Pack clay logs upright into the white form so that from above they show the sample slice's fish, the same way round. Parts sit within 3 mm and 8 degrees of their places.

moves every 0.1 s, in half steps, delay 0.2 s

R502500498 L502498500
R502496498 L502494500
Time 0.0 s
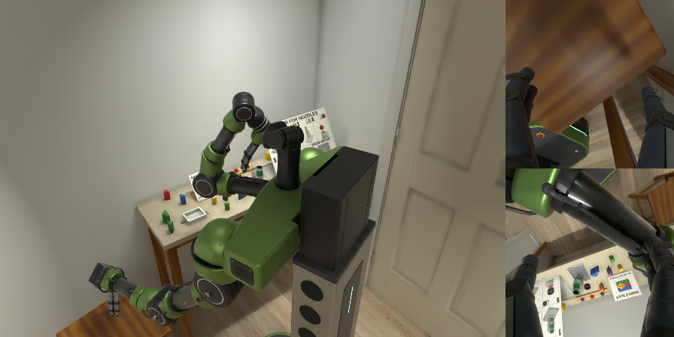C531 R505655520497600502405498469126t500425646i512574647m488574647e455676526 L349807501499600501504499600126t500575645i512426647m488426647e423740438

R502490498e502494502 L502488500e498486502
R502478500e501484504 L502476498e498476502
R504466501e501472504 L502466498e498462502
R504456501e501460504 L502454498e498452502
R504444499e502448502 L502442500e498446502
R502434498e500438502 L502430500e498444502
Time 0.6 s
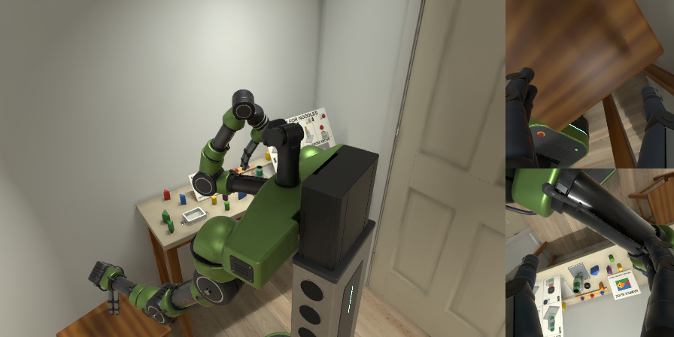C531 R505653520497600502405498469126t500425646i512574647m488574647e455673526 L349804501499600501504499600126t500575645i512426647m488426647e423737438

R502434498e500438502 L502432500e498442502
R502438498e502444502 L502438498e498440502
R502440500e502444502 L502440498e498438502
R502440500e502444502 L502438498e496438501
R502440500e501444504 L500438500e496438501
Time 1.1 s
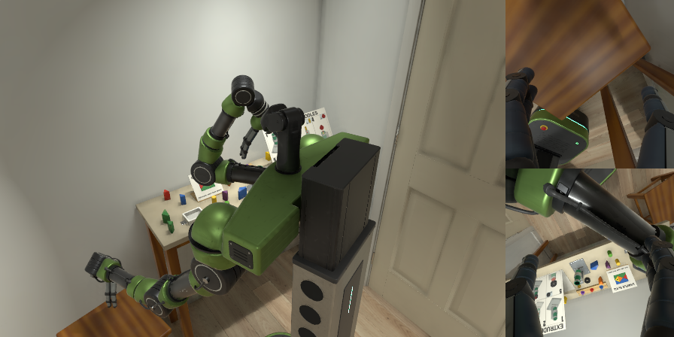C531 R505641520497600502405498469126t500425646i512574647m488574647e455661526 L349792501499600501504499600126t500575645i512426647m488426647e423727438

R504442499e502446502 L502440500e496440501
R504446499e502450502 L502444500e495440503
R502444498e502448502 L502442498e498440502
R502444498e502450502 L502444498e498440502
R502442498e502446502 L502440498e498440502
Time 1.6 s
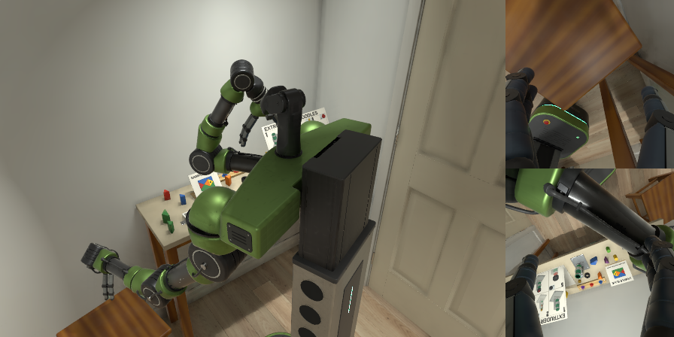C531 R505629520497600502405498469126t500425646i512574647m488574647e455650526 L349781501499600501504499600126t500575645i512426647m488426647e423716438

R502444498e502450502 L502444500e495440503
R504444501e501448504 L502442500e495440503
R504446501e501450504 L502444500e495440503
R504446501e501450504 L502442500e496440501
R502446498e502450502 L502444498e496440501
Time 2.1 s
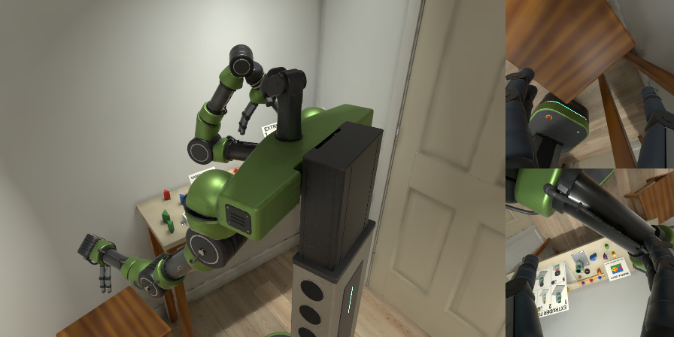C531 R505618520497600502405498469126t500425646i512574647m488574647e455639526 L349770501499600501504499600126t500575645i512426647m488426647e423705438

R502442498e502448502 L502442498e498440502
R502442498e502448502 L502442498e498440502
R502444498e502448502 L502442498e496440501
R504444499e502448502 L502442500e495440503
R504446501e502450502 L502444500e495440503
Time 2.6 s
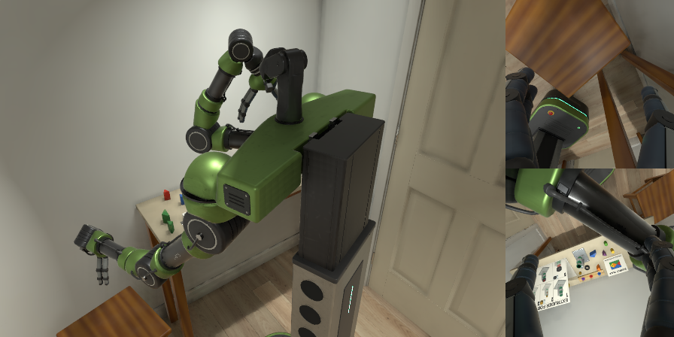C531 R505607520497600502405498469126t500425646i512574647m488574647e455628526 L349759501499600501504499600126t500575645i512426647m488426647e423694438

R504448501e501454504 L502446500e495440503
R502456500e502462502 L502454498e495440503
R502466498e502472502 L502464498e495448503
L502478498
hold
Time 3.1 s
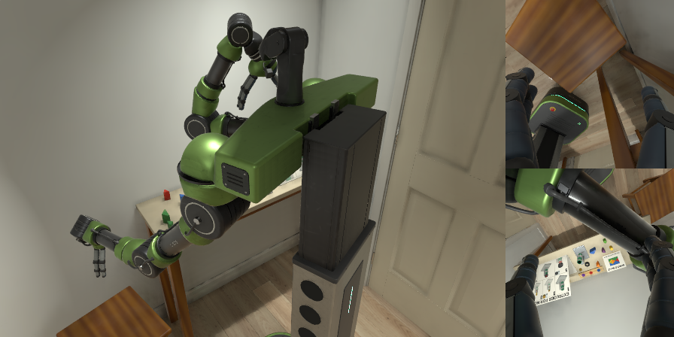C531 R505597520497600502405498469126t500425646i512574647m488574647e455617526 L349748501499600501504499600126t500575645i512426647m488426647e423683438

hold
hold
R500504512503504492500t500506500i500494500m500494500 L511480498501504504500
R497512526509510481500t500512500i500488500m500488500 L521460494501508508500
R495528554519520463500t500511500i500489500m500489500 L539428489503520519500
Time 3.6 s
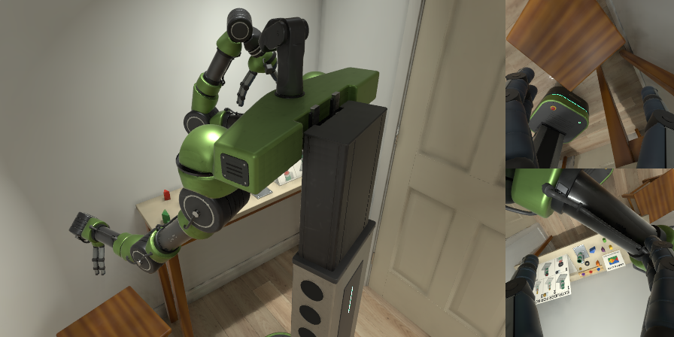C531 R505595520497600502405498469126t500425646i512574647m488574647e455615526 L349746501499600501504499600126t500575645i512426647m488426647e423679438

R492544580528526444500t500511499i500490499m500490499 L554398481503530531500
R493562608533528427500t500511499i500489499m500489499 L571374476506544544500
R494574629535522417500t500511500i500489500m500489500 L584360470511554553500
R497582642527512415500t500512500i500488500m500488500 L596358464518562558500
R496588648517500418500t500513500i500487500m500487500 L607364460526566561500
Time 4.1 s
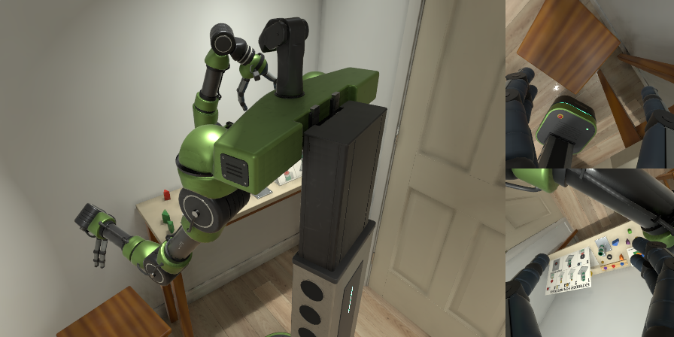C531 R504601531525596513405527483099t500442645i512557647m488557647e459636527 L356732498484599505519498598126t500575645i512426647m488426647e434688433

R494592647503490427500t500512500i500488500m500488500 L620378452530568560500
R489596644491482437500t500512500i500488500m500488500 L631394448535566557500
R483600641479476448500t500512500i500488500m500488500 L637420447534560547500
R478602638471470456500t500512500i500488500m500488500 L635444449534550538500
R474606636464468465500t500512500i500488500m500488500 L615468457526538527500
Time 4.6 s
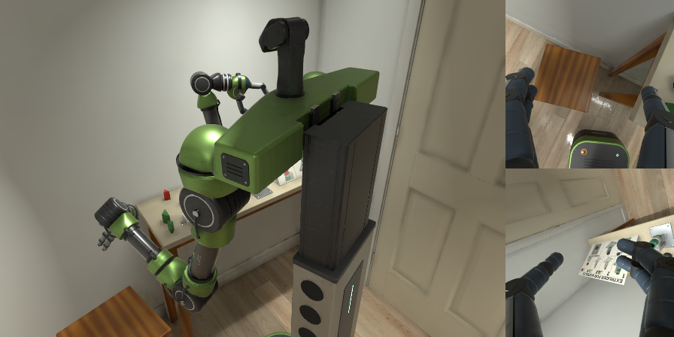C531 R503617560571568521433573488063t500460646i512540647m488539647e482671529 L376706491455582534559499581126t500575645i512426647m488426647e457700418

R472608633460466471500t500508498i500494499m500494499 L591484467519526518500
R469610629459466477500t500502500i500498500m500498500 L556494479
R468612626460466483500t500505499i500496499m500496499
R468614622462466487500t500515496i500488497m500488497
R471616619461466491500t500503500i500498500m500498500
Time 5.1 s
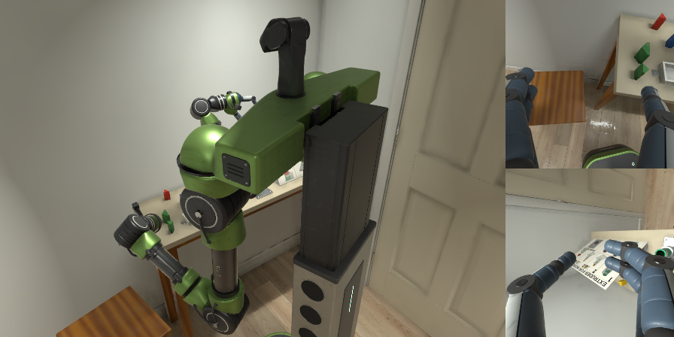C531 R499637587582552522459581459035t500474645i512526646m488526646e495682530 L397699484452565559578500563126t500575645i512426647m488426647e478704406

R473618617464466496500t500509498i500492499m500492499
R478622614465466500500t500492503i500505502m500505502
R480624612469468505500
R483626609470468507500t500492502i500505501m500505501
R487628607472470511500
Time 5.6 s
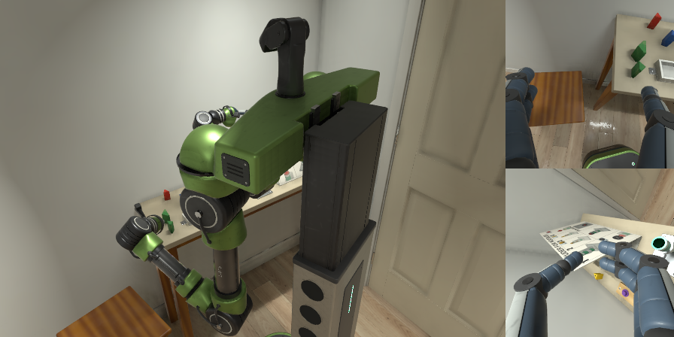C531 R493661611581553526477570432019t500483644i512519645m488519645e501684533 L398699483453565560578500562126t500575645i512426647m488426647e479704405

R491628606475470518500
R498630603478472522500
R502628602481474527500
R509628599484476532500
R514622596488478534500
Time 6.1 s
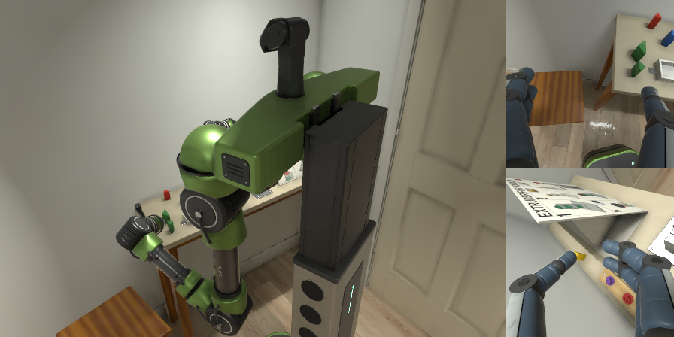C531 R491687633571563530487554417032t500475646i512524646m488524646e504682539 L398699483453565560578500562126t500575645i512426647m488426647e479704405

R516608584492482535500
R516588570494486532500
R512554547498492524500
hold
hold
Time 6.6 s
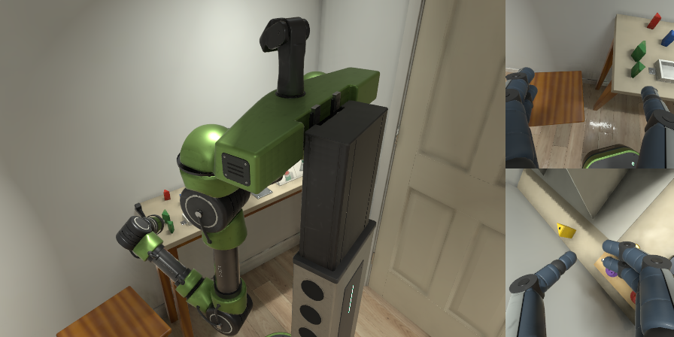C531 R493712651553579532489543411032t500475646i512524646m488524646e509681546 L398699484453565560578500562126t500575645i512426647m488426647e479704405

hold
hold
R500498500500498500500
hold
R500498498 L503498496
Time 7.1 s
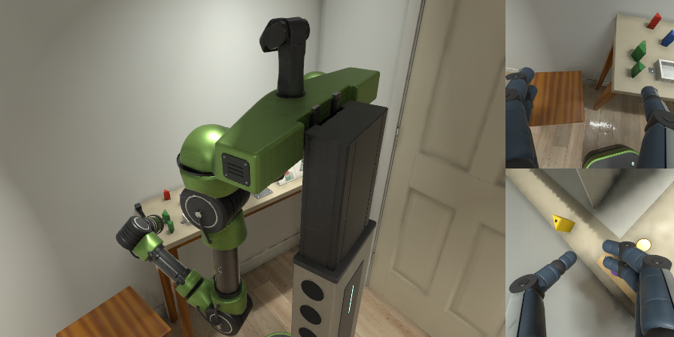C531 R493716654547582532488542410032t500475646i512524646m488524646e511680547 L398699484453565560578500562126t500575645i512426647m488426647e479704405

hold
hold
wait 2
R507500505500498500500
R514502513498494502500
R526506525498488502500
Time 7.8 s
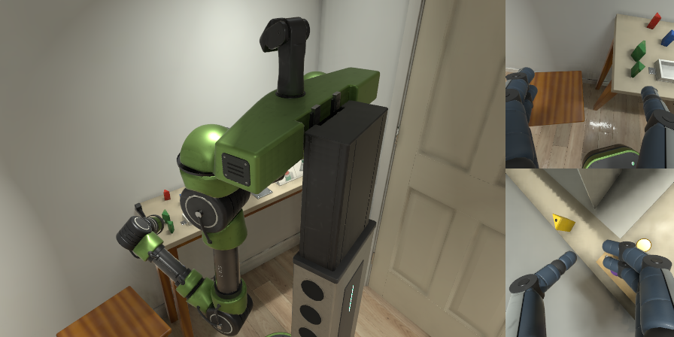C531 R493716654547582532488542410032t500475646i512524646m488524646e511680547 L398699483453565560578500562126t500575645i512426647m488426647e479704405

R536510535496484501500
R547514545495478503500
R554516552495478503500
R554516552495482503500
R548516549
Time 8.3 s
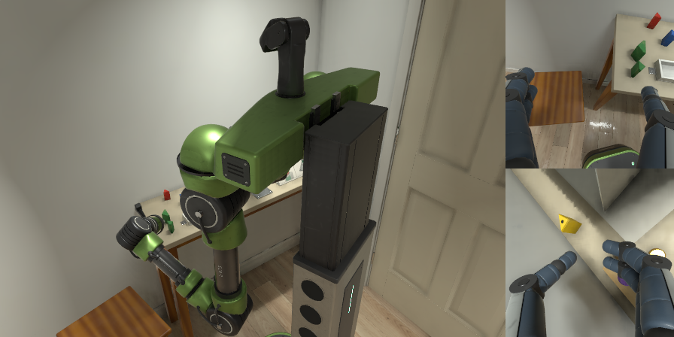C531 R498718660544583534495540408032t500475646i512524646m488524646e514680549 L398699483453565560578500562126t500575645i512426647m488426647e479704405

R538512539
R530508528
R520502516
R511500506
hold
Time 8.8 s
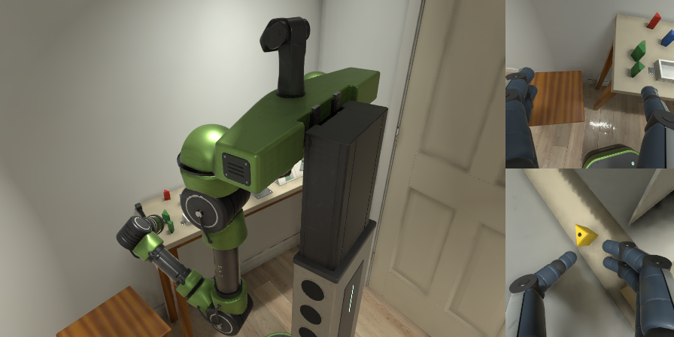C531 R507721669540585535502538407032t500475646i512524646m488524646e518678553 L398699483453565560578500562126t500575645i512426647m488426647e479704405

hold
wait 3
R501496494
hold
hold
hold
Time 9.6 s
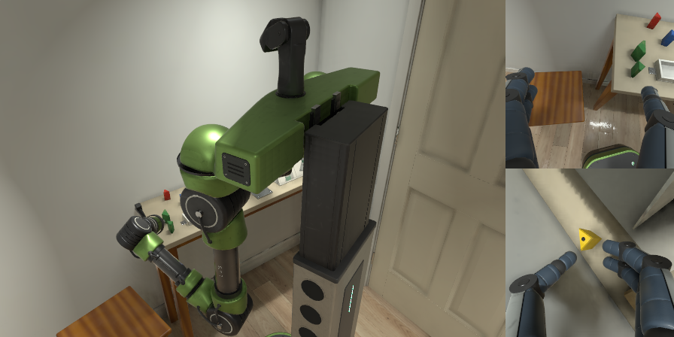C531 R508721670540585535502538407032t500475646i512524646m488524646e519678554 L398699483453565560578500562126t500575645i512426647m488426647e479704405

hold
R504498503
R509502508
R518510515502500500500
R525518521
R527526521
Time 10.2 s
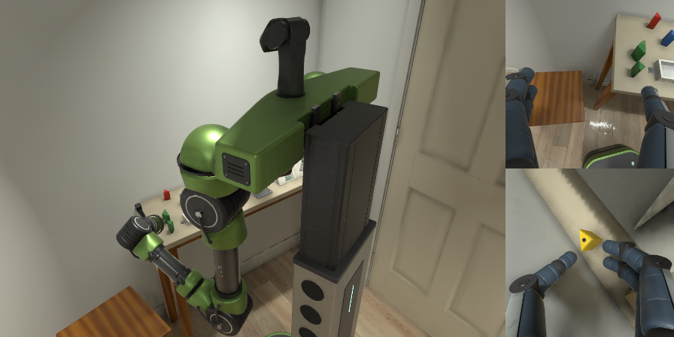C531 R509722671540585536502538407032t500475646i512524646m488524646e519678554 L398699483453565560578500562126t500575645i512426647m488426647e479704405

R523530518
R516530511
R511524506
R506514501
hold
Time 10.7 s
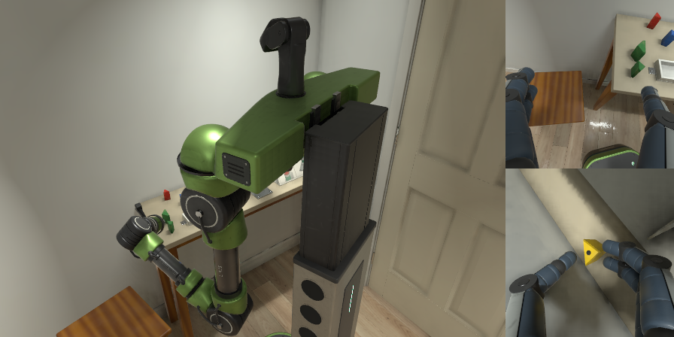C531 R513727675540584536502538408032t500475646i512524646m488524646e520675558 L399699483453565560578500562126t500575645i512426647m488426647e479704405

R500500498
hold
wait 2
Rt500504500i500496500m500496500
Rt500512500i500488500m500488500
Rt500512500
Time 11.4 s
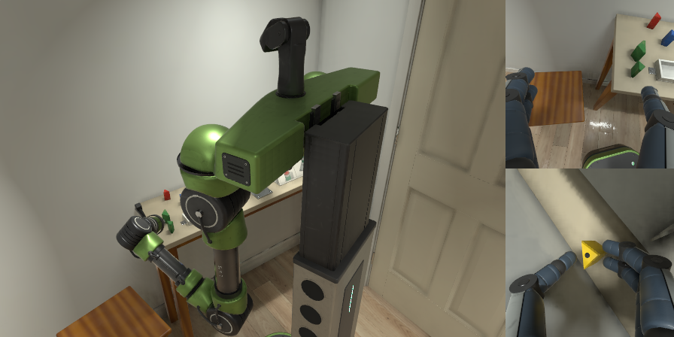C531 R513729675540584536502538408032t500475646i512524646m488524646e520674558 L398699483453565560578500562126t500575645i512426647m488426647e479704405

Rt500502500i500499500m500499500
Rt500505498i500497499m500497499
Ri500496498
Ri500496499
Rt500502499
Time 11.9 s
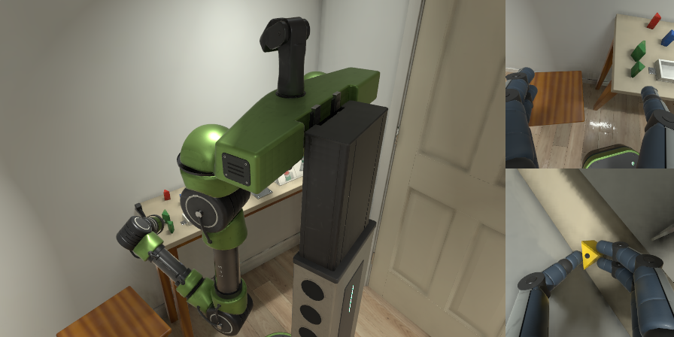C531 R513729675540584536502538408014t500485645i512516646m488515646e520674558 L398699483453565560578500562126t500575645i512426647m488426647e479704405

Ri500496499
hold
hold
R501488496
R501480496
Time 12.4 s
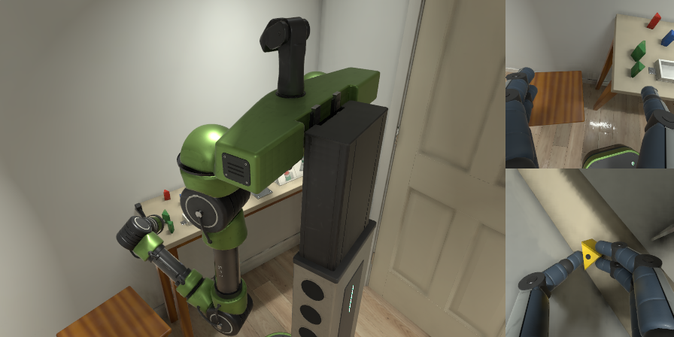C531 R513729675540584536502538408012t500485645i512515646m488514646e520674558 L398699483453565560578500562126t500575645i512426647m488426647e479704405

R497468491t500502500i500497499
R491460484
R468452464
R444446439
R421442417
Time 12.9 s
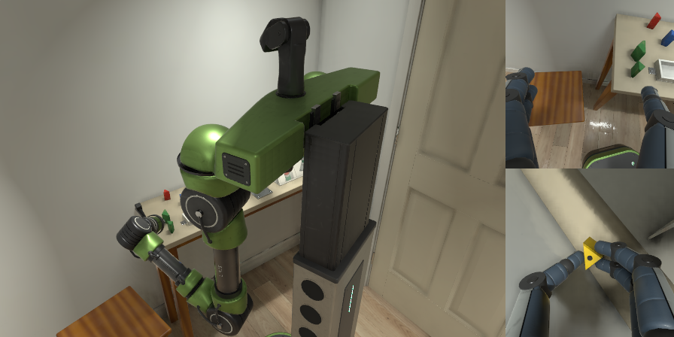C531 R512725674540584536502539408011t500486645i512514646m488514646e521676557 L399699483453565560578500562126t500575645i512426647m488426647e479704405

R410442403t500502499m500498499
R405438396508494503500t500503499i500497499
R407436392515482507500
R416436388528462513500t500503499i500496499m500498500
R426436388538444515500
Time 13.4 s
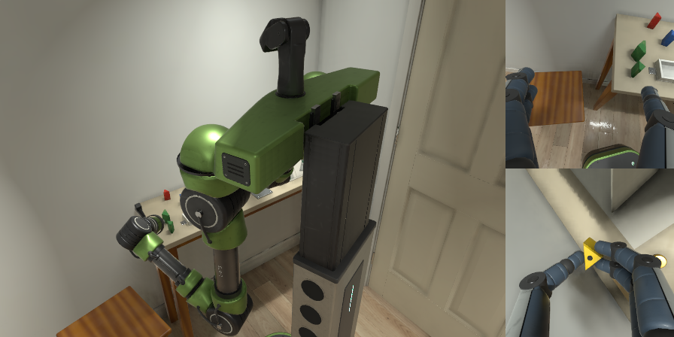C531 R496714658538584539503541409010t500486645i512514646m488513646e517683546 L398699483453565559578500562126t500575645i512426647m488426647e479704405

R433440385546430514500m500497499
R433444383552424513500t500503499
R428452378557420512500i500496499
R421460372561418511500
R419470370563422513500
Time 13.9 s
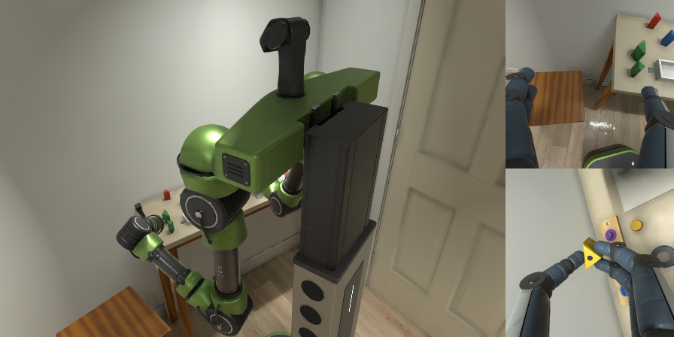C531 R481702637509571570532564430010t500487645i512514646m488512646e526698521 L399699483453565560578500562126t500575645i512426647m488426647e479704405

R419476370562428517500
R419484372558430518500
R420488376554428518500
R423496385541424507500
R431502396529424495500
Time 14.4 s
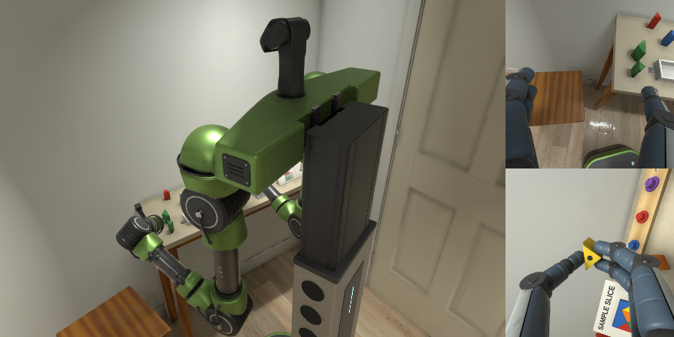C531 R464695613464537586547586483010t500487645i512514646m488512646e542704496 L398699483453565560578500562126t500575645i512426647m488426647e479704405

R438508402518422481500
R442514404508420465500
R444522403500422451500
R450530404494428440500
R456536405490438431500
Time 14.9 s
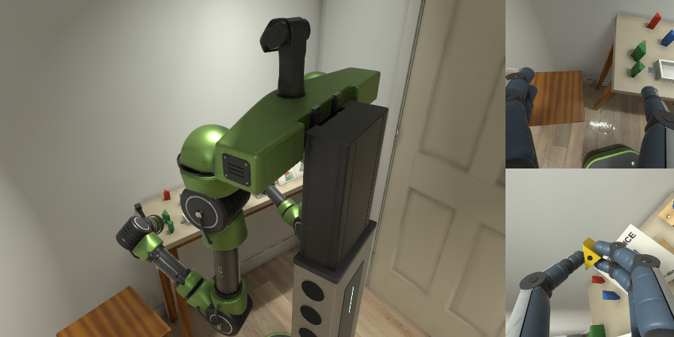C531 R449694593427527562551583524010t500487645i512514646m488512646e546703490 L398699483453565560578500562126t500575645i512426647m488426647e479704405

R460542406485446422500
R462548404482454416500
R462554402479462411500
R467558401480470417500
R469558401482476428500
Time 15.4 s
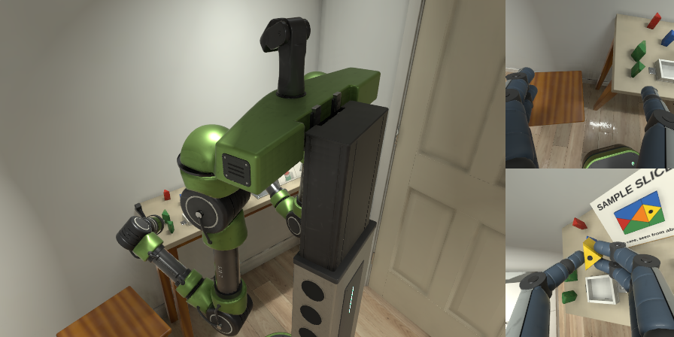C531 R439703572430566528571555544010t500487645i512514646m488512646e541703498 L398699483453565560578500562126t500575645i512426647m488426647e479704405

R475550410487482449500
R480540427489486468500
R488528451493490484500
R495514473
R498504487498496498500
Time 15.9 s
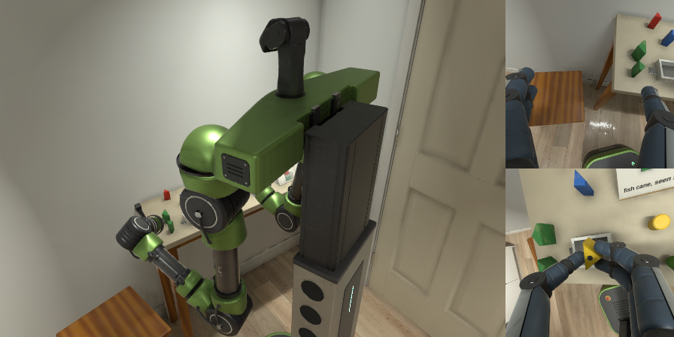C531 R434714555459591512581529551010t500487645i512514646m488512646e531702505 L398699483453565560578500562126t500575645i512426647m488426647e479704405

hold
hold
hold
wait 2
R502500500
hold
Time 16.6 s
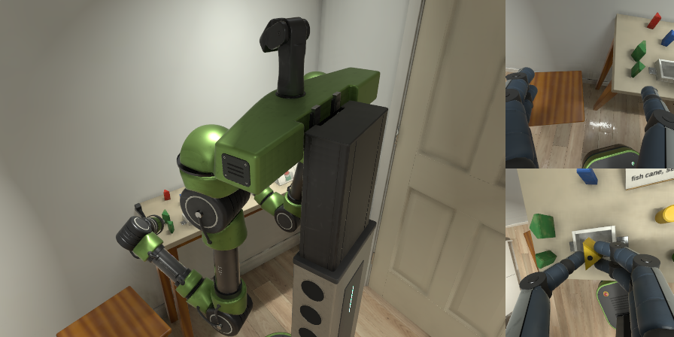C531 R433715553461591510580528552010t500487645i512514646m488512646e531702505 L398699483453565560578500562126t500575645i512426647m488426647e479704405

hold
R502498500
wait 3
R502500500501498496500
R500500500500496488500
R500502502500494480500
R499504504501492472500
R499508504501494474500
R500514502502494478500i500495498
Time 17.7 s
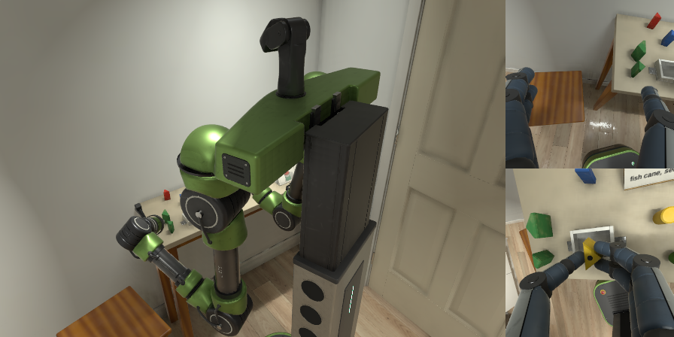C531 R433715553465593510581525554010t500487645i512514646m488512646e528702507 L398699483453565560578500562126t500575645i512426647m488426647e479704405

R500522498500496486500
R500530498
R500536498t500501500i500497499m500499500
R502540498
R502538498t500502500
